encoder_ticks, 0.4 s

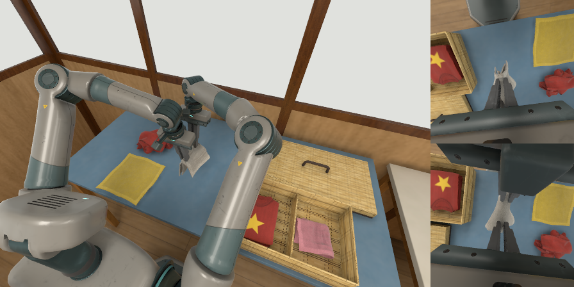R joints 126 9 -112 78 -44 89 60, 576 8 1037, -17 0 -99, 0 100 0, 9. L joints 133 17 -105 111 119 -76 86, 494 8 1036, 18 -1 -98, 0 100 -1, 10. Torso joints 553. Base. Camera 63 -301 1658, 64 26 -72, 38 -92 1
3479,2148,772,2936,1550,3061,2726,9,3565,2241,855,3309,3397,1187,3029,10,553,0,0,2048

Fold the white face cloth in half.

3478,2147,772,2935,1550,3062,2725,5,3565,2240,855,3309,3398,1186,3028,5,553,-11,-87,2048
